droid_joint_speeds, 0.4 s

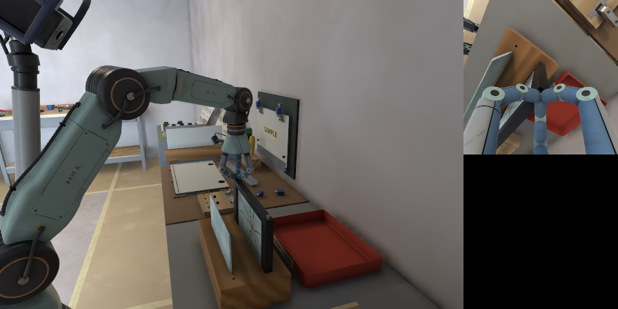R joints -28 22 72 -4 76 23, 481 246 1033, 0 1 -100, 99 10 0, 3, tips 0 -10 132, 8 5 132, -8 4 132. Torso joints 188. Base. Camera 239 -539 1374, 26 92 -30, 96 -28 -2

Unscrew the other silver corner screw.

[0.00, 0.01, -0.02, 0.00, 0.02, -2.09, 1.00, 0.000, 0.000, 0.000, 0.000, 0.000, 0.000, 0.000, 0.000, 0.000, 0.000, 0.000, 0.000, 0.000]
